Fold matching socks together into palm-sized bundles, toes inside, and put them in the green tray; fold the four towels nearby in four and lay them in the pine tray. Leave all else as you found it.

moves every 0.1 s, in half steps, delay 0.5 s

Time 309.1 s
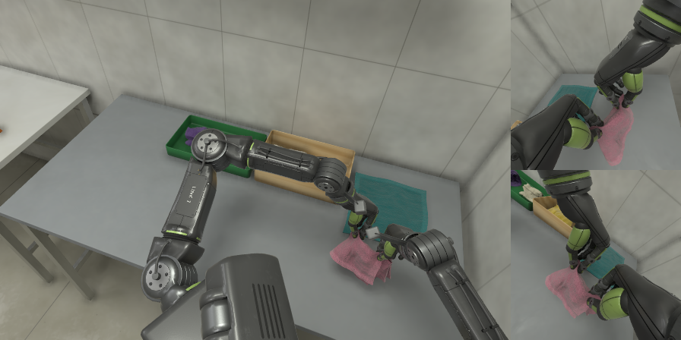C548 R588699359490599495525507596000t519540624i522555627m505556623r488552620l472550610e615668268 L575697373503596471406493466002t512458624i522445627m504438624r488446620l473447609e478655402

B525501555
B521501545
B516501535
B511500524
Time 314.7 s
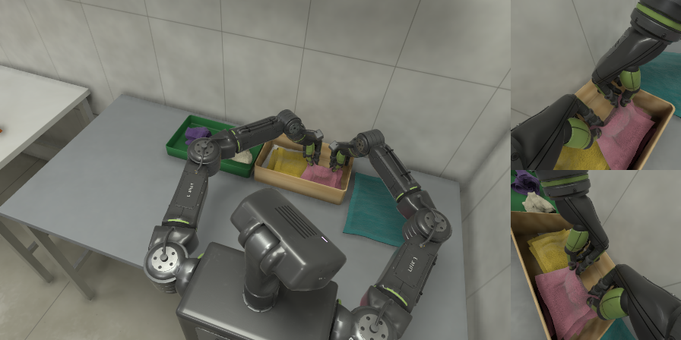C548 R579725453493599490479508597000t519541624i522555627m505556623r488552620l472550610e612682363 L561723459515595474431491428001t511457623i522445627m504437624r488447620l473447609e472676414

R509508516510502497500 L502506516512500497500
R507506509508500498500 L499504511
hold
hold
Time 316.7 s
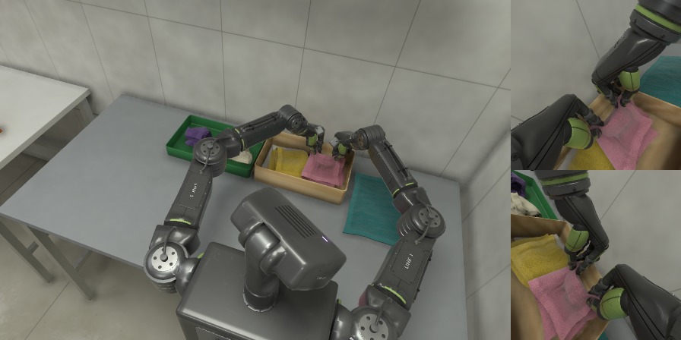C548 R581719463498600503479497598000t519541624i522555627m505555623r488552620l472550610e610680365 L564717469519597487431504427001t511457623i522445627m504437625r488447620l473447609e475674413

R491442467496500499500 L483442469497500503500e488468493
R490446463494500502500 L482446468496500501500e486470494
R488452460 L483450463496500501500
R487458454496500501500 L481458455494500502500
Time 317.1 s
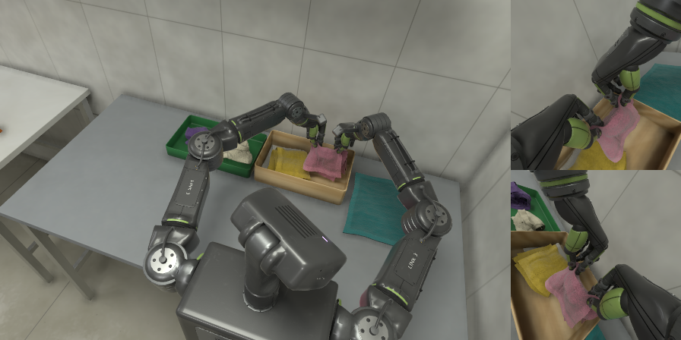C548 R580706458496600500479499598000t519541624i522555627m505555623r488552620l472550610e610674364 L562704464518597484432501427001t511457623i522445627m504437625r488447620l473447609e473668413

R485474446494500502500 L479474448
R483490440 L478488444497500503500
R482500438496500499500 L475496443497500503500
R482502438496500499500 L477500440496500501500
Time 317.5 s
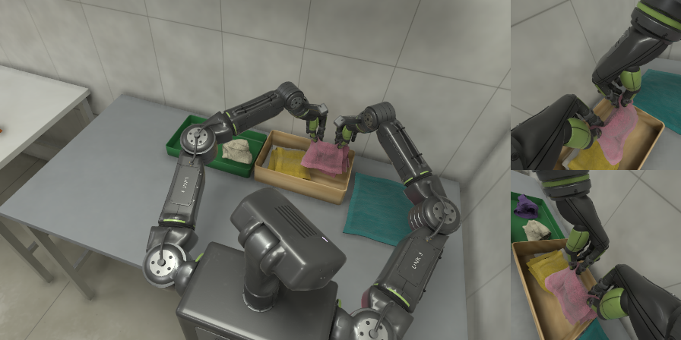C548 R577694452495600497479502598000t519541624i522555627m505555623r488552620l472550610e611667361 L559693458517597481432498427001t511457623i522445627m504437625r488447620l473447609e469660411

R482504438494500502500 L477502440496500501500e463486494
R482506438 L477506440496500501500
R487520446496500501500 L479520448494500502500
R489534455494500500500e519510480 L484534457
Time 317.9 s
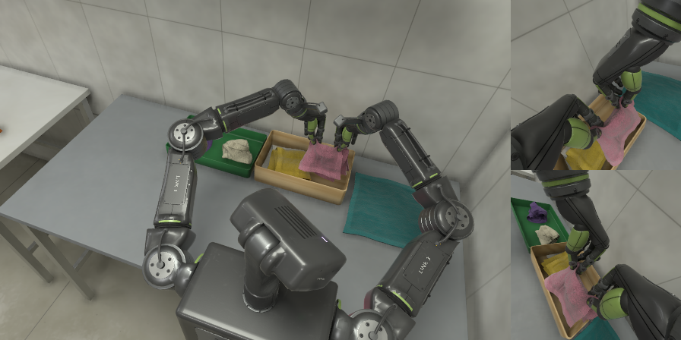C548 R573689441494600494479504598000t519541624i522555627m505555623r488552620l472550610e616665356 L556687447516596479432495427001t511457623i522445627m504437625r488447620l473447609e462655410

R493542469494500500500e515512485 L487540468497500503500
R495540476496500501500 L490540478497500503500
R497538482496500501500 L491538484496500501500
R498530486 L493530490
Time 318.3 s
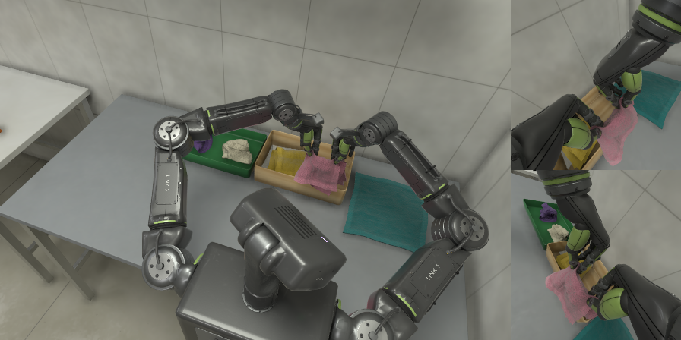C548 R569690428494599492479506598000t519541624i522555627m505555623r488552620l472550610e622665351 L551688434516596476432493427001t511457623i522445627m504437625r488447620l473447609e453653409

R500518492 L494518493
R501506496
hold
hold
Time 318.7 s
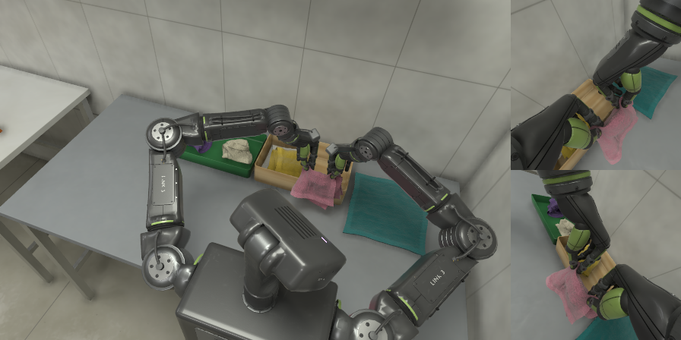C548 R567698421493599489479509597000t519541624i522555627m505555623r488552620l472550610e625668347 L549696427514595474432490428001t511457623i522445627m504437624r488447620l473447609e449655409

hold
hold
hold
hold
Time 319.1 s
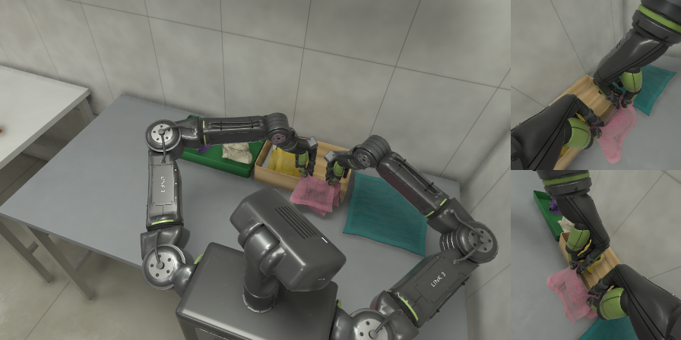C548 R566702419493599488479510597000t519541624i522555627m505555623r488552620l472550610e626670346 L549701425515595473432490428001t511457623i522445627m504437624r488447620l473447609e448657410

hold
hold
hold
hold
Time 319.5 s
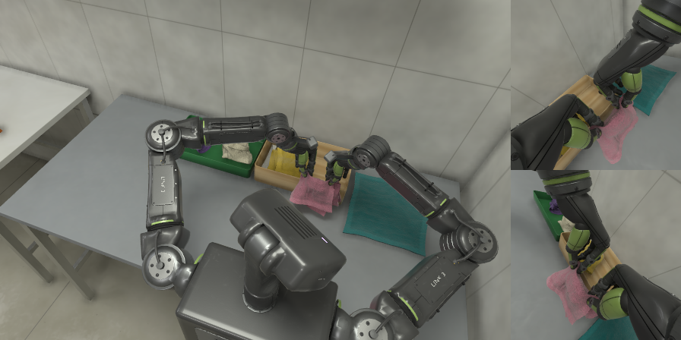C548 R566702419493599488479510597000t519541624i522555627m505555623r488552620l472550610e626670346 L549701425515595473432490428001t511457623i522445627m504437624r488447620l473447609e448657410

hold
hold
hold
hold
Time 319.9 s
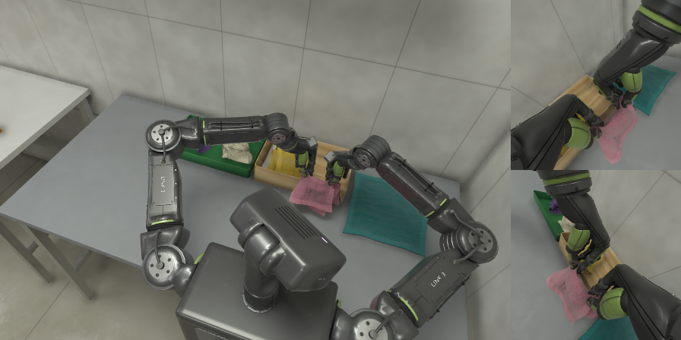C548 R566702419493599488479510597000t519541624i522555627m505555623r488552620l472550610e626670346 L549701425515595473432490428001t511457623i522445627m504437624r488447620l473447609e448657410

hold
R503502497 L498500499
R504514501498502501500 L498512501499500502500
R507526504496502501500 L501526504497500503500
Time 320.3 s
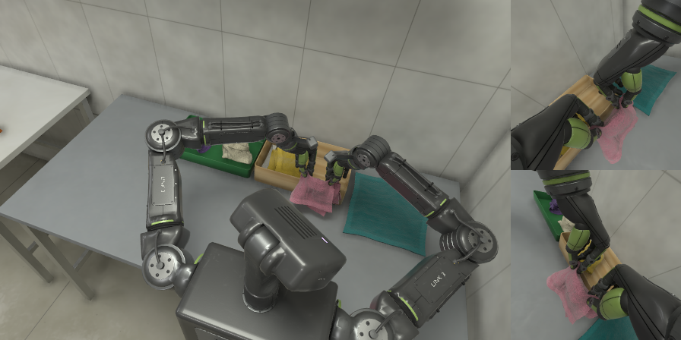C548 R566702419493599488479510597000t519541624i522555627m505555623r488552620l472550610e626670346 L549701425515595473432490428001t511457623i522445627m504437624r488447620l473447609e448657410

R510532512 L506534513e512514507
R514532519498500499500 L508532523498500501500e514512506
R514526527496500501500 L508526529496500501500
R514520534 L509520533
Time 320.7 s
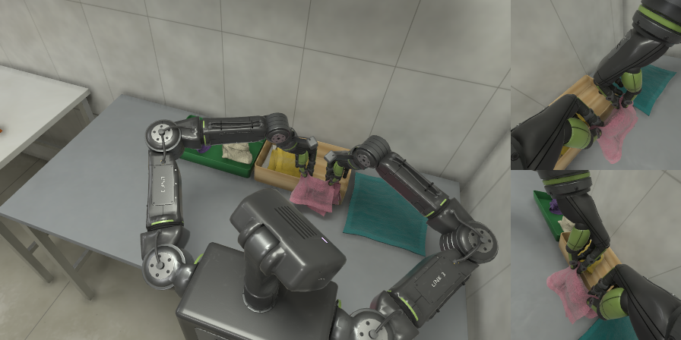C548 R567702419493599488479510597000t519541624i522555627m505555623r488552620l472550610e626670346 L549701425515595473432490428001t511457623i522445627m504437624r488447620l473447609e448657410

R515514537 L508516537
R515512537498500499500 L509512539498500501500
R515510537 L509510539
R515510537 L509510539
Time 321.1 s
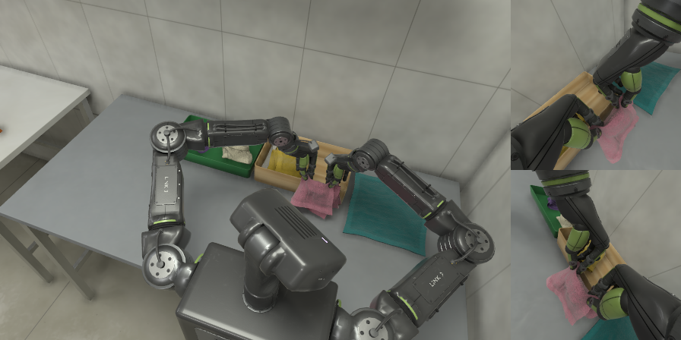C548 R568709422492599486480512597000t519541624i522555627m505555623r488552620l472550610e626673347 L550707428514595471432487428001t511457623i522445627m504437624r488447620l473447609e451659411

R515510537500500500500 L509512539
R515512537e481502520 L508512537
R514518535 L508518535
R513522532 L505522534
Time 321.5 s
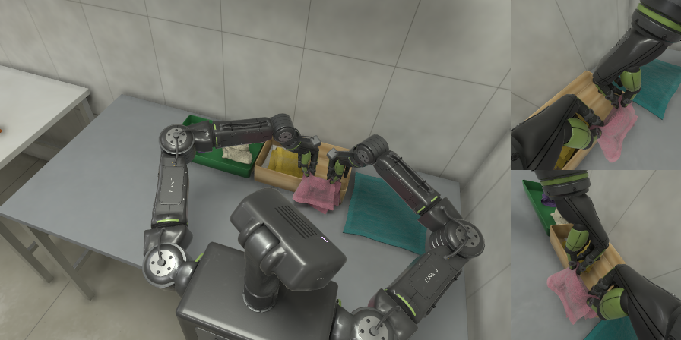C548 R571713430491598484479514597000t519541624i522555627m505555623r488552620l472550610e623676352 L553711436513594468432485428001t511457623i522445627m504437624r488447620l473447609e456663413

R513528530502500499500 L507526531
R512528528 L506528529
R512530526 L506530527502500501500
R509532524503500497500 L503528526504500499500e521514500
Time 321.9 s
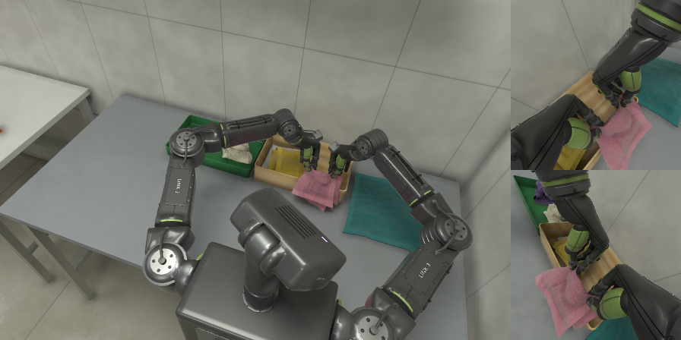C548 R574715438491598483479515597000t519541624i522555627m505555623r488552620l472550610e619677356 L556714444513594468432485428001t511457623i522445627m504437624r488447620l473447609e461667414

R510534522505500496500 L504526522506500498500e516512499
R510534520506502498500 L504524520506500498500
R509536518506502498500 L504526520506500498500
R509536518505500496500 L505524519506500498500
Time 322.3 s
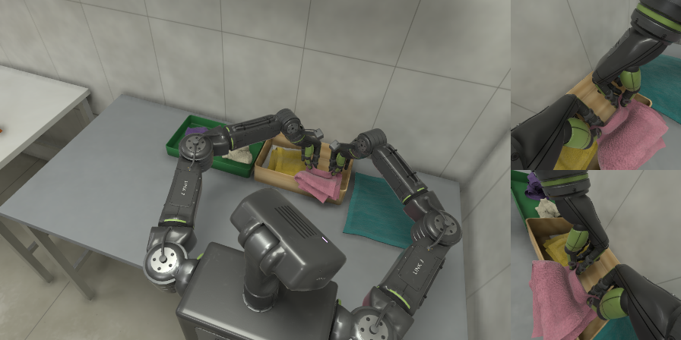C548 R576721445491598484479514597000t519541624i522555627m505555623r488552620l472550610e616680360 L558719451513594468432485428001t511457623i522445627m504437625r488447620l473447609e467672414

R510536520507500496500 L506522521508500498500
R508534523509500495500 L505520524510498497500
R509528524511500495500 L505514526513500496500
R512522526513500496500 L506510527513500496500
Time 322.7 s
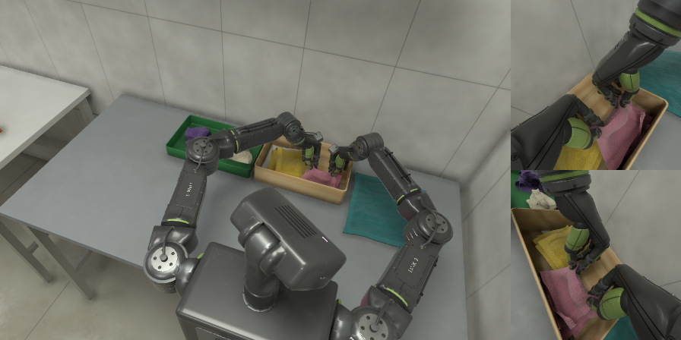C548 R578728450492599486479512597000t519541624i522555627m505555623r488552620l472550610e614683362 L560725456514595471432488428001t511457623i522445627m504437624r488447620l473447609e470675414

R512516528515500496500 L506504529515500496500
R512508526515500494500 L506498527515500496500
R510504520513502494500 L503496524513500496500
R508504514509502495500 L501496518512500497500
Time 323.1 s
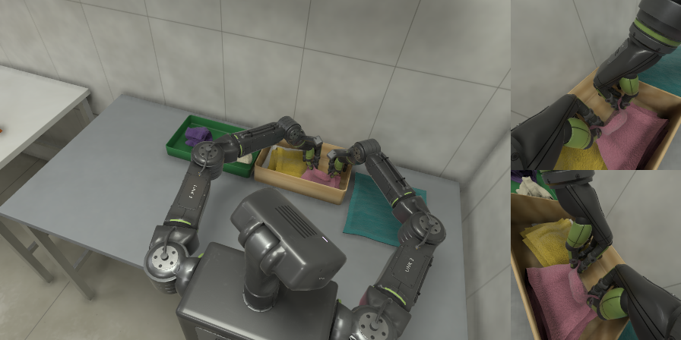C548 R580736455494599491479507598000t519541624i522555627m505555623r488552620l472550610e612688363 L562730461516596475432492427001t511457623i522445627m504437625r488447620l473447609e473679414

R506504507505500496500 L499498511
R504504501
hold
L496496501
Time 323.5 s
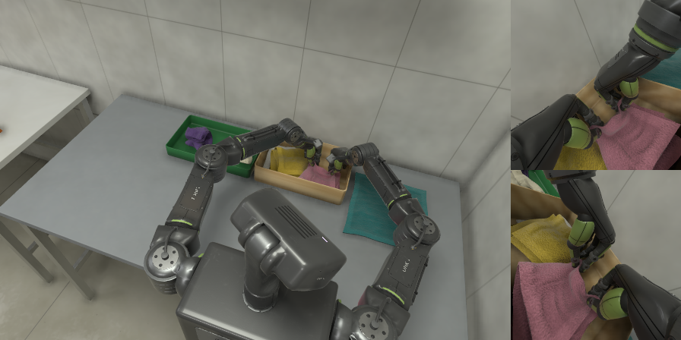C548 R582739462496600501479498598000t519541624i522555627m505555623r488552620l472550610e610690364 L564732468518597485431502427001t511457623i522445627m504437625r488447620l473447609e476682414

hold
hold
hold
hold
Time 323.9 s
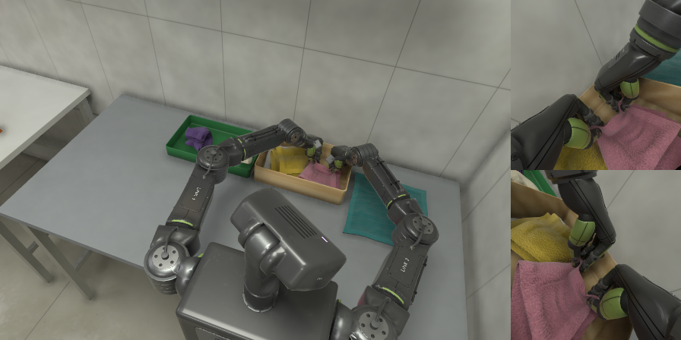C548 R582739464498600506479494598000t519541623i522555627m505555623r488552620l472550610e610691365 L565732470520597490431506428001t512457623i522445627m504437625r488447620l473447609e476682414

hold
R501500498t500527487i497477490m500498499r500501500l500502500 L494494502t507473486i497523490r500499500l499499500
R499498498t498512494i498493497m500503500r499506501l499507500 L492494502t505489495i498510496m500502499r500494501l499493500
R499496498t497493500i499506499m499509502r499512502l499514501 L492494502t504508500i499494499m500498500r500490502l498488500
R501496498t497486501i500510498m499510502r499513502l500515500e497492505 L494494500t504516501i499490499m500497500r500490501l500490500
R501496498t497484502i500511498m500509503r500509501 L496494499t504518502i499486499r499489501l501491500
Rt497486501i500509498m500504501l501506499 L498496499i499491498r500494500l501494500
R498494499t498491500i500503499l501504499 L499496498t500504501i500498499
R500494500i500499500 L499496498
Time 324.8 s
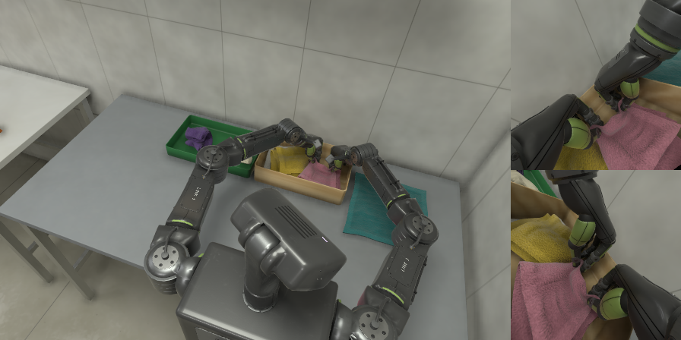C548 R582738465498600506479494598001t518541623i521557627m505557623r488556620l472554610e609691365 L565732470520597490431506428002t511457623i522443627m504436625r488444620l472443609e476682414

R500492500i500498501l500501500 L499494498t500498500i500502500r500501500
R498492501t500503501 L499492498
R498488501t501505500 L500490500i500501500
R499484498t501505500 L500488500
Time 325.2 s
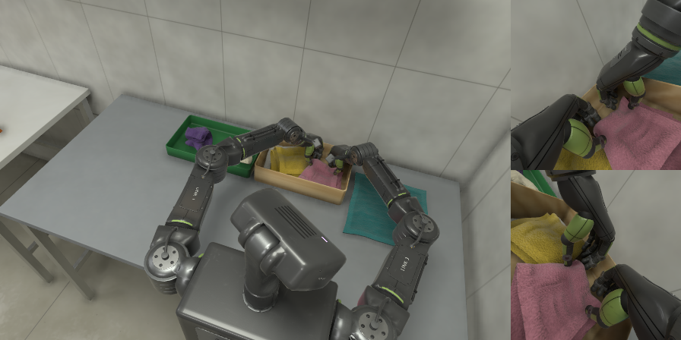C548 R582738465499600506480494598027t515525624i521568625m504567626r488567622l472567609e610690365 L564731471520598490431507428027t515474624i521431625m504434625r488433621l472432609e476682414

R499478498 L500486500
R500474500 L498482501
R498466501 L498474499
R497456497 L499466496
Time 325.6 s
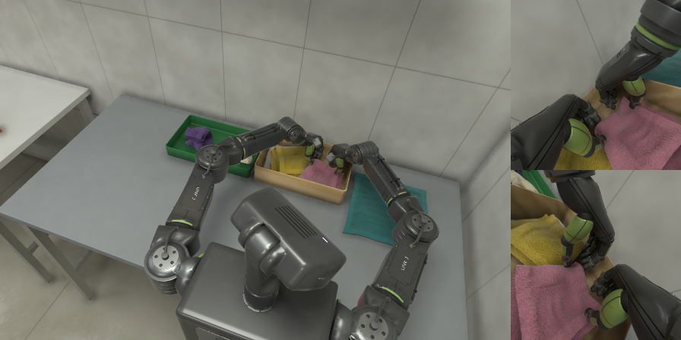C548 R582737465499600506479494598029t514523625i521567625m504567625r488567622l472569609e609689365 L565730471520597490431506428025t515473624i521433625m504434625r488433621l472431609e476682414

R495448491 L497460490e498476499
R496444485 L494454485e492470500
R498440480 L487450483e482470501
R498442471 L481450478e475468501
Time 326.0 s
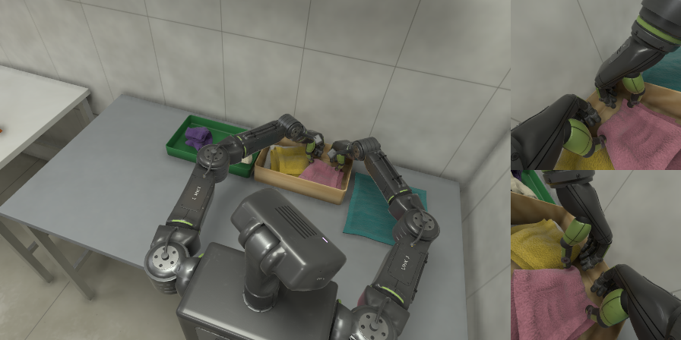C548 R583732466499600506480494598025t515527624i521567625m504567625r488567622l472569609e609687365 L565727472520598490431506428024t515473624i521434625m504434625r488434621l472431609e477681414

R497444468 L482448474e473466499
R498450465 L482450472e470472498
R496460466 L482458472
R494470471 L484470473
